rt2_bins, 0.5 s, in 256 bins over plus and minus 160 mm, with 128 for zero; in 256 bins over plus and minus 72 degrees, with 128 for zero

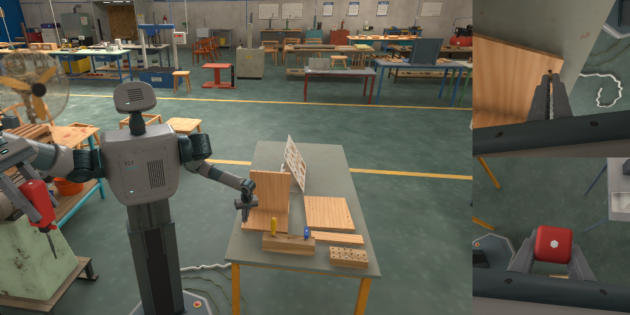R 601 -267 785, 29 41 -86, 82 -57 0, 42. L -91 526 57, -21 2 -98, -11 -99 0, 6. Base. Camera 1352 -72 1220, -84 32 -44, 36 93 -1

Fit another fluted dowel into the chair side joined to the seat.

0 128 128 128 128 128 128 192 128 129 124 129 127 129 255 128 128 128
